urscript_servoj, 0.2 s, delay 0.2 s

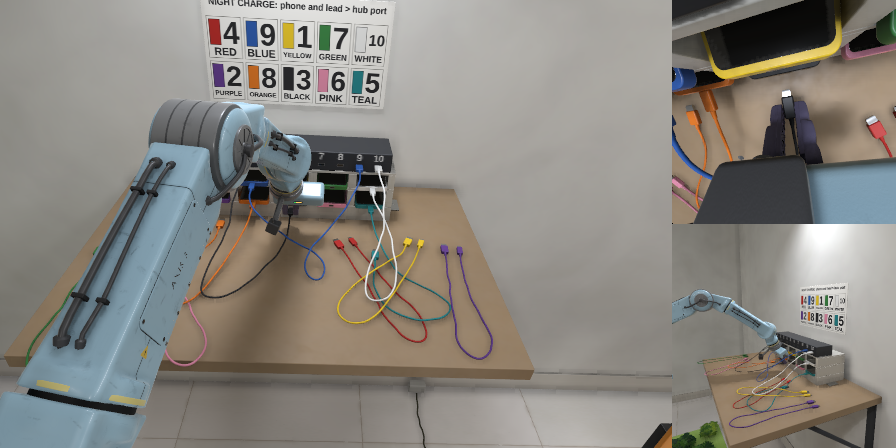R joints -10 59 -2 66 8 34 -33, 791 138 57, 43 18 -88, 37 -93 0, 11. Torso joints 537. Camera 15 -242 609, 78 27 -56, 36 -93 5
servoj([-0.1807, 1.0226, -0.0432, 1.1453, 0.1323, 0.5937, -0.5766])
rq_move(215)
set_torso([0.537])

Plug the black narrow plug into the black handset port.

servoj([-0.1828, 1.0403, -0.0478, 1.1080, 0.1254, 0.6158, -0.5762])
rq_move(255)
